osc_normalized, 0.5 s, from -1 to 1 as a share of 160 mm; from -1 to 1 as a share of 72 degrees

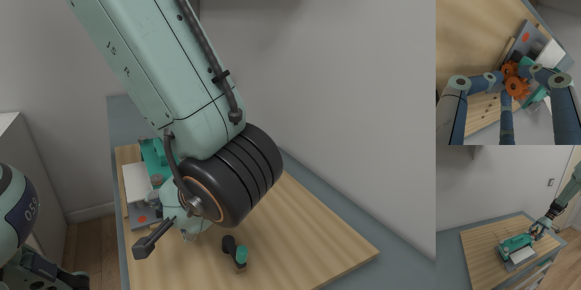R 377 -191 923, -6 65 -75, 2 76 65, 29, tips 0 -16 144, 24 10 147, -23 9 146. Base. Camera 308 -504 1237, 37 79 -49, 91 -41 3

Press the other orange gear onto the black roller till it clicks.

[0.000, 0.067, -0.001, 0.000, 0.000, 0.000, 0.81, 0.000, 0.000, 0.000, 0.000, 0.000, 0.000, 0.000, 0.000, 0.000, 0.000, 0.000, 0.000]
